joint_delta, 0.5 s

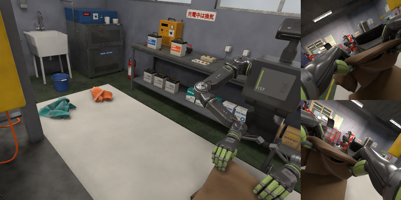R joints 67 15 -96 87 -14 -66 109, 620 38 959, 63 20 -75, 77 -4 64, 5, tips 17 41 123, 18 62 125, 4 60 125, -12 56 121, -28 56 109. L joints 25 29 -27 96 12 -29 35, 634 176 964, 61 -28 -74, -76 5 -64, 3, tips 17 -42 123, 22 -62 126, 2 -58 125, -13 -54 122, -28 -54 109. Torso joints 473. Base. Camera 1250 181 1549, -64 -60 -47, -71 70 8

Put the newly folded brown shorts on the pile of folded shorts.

R459499467518400449551495t504537477i502474489m501488494r500496498l500500500 L407476547524427584499497t505461475i497528487m502513493r501501500l500500500 T501 B500500500
